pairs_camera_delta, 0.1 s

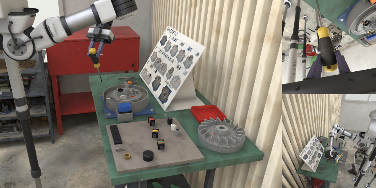R -211 -177 1186, -26 93 -27, 94 17 -31, 32. Base. Camera 519, 2 -90 -43

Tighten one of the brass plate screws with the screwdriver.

position x=+8 y=-5 z=+5 rotation rx=-8.4 ry=+1.7 rz=+4.7 grip=-8 | base forward=+0 left=+0 turn_left=+0.0
